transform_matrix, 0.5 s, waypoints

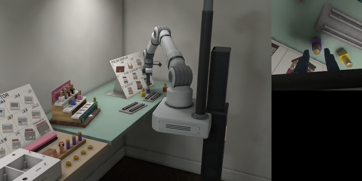R 406 -580 82, 0 0 -100, -36 93 0, 34. Camera -242 1734 807, 29 -90 -31, -95 -31 1
matrix: -0.933 -0.360 -0.003 0.406 -0.360 0.933 0.002 -0.580 0.002 0.003 -1.000 0.082; gripper: 0.034

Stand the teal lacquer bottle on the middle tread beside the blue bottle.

matrix: -0.939 -0.344 -0.003 0.405 -0.345 0.939 0.002 -0.580 0.002 0.003 -1.000 0.057
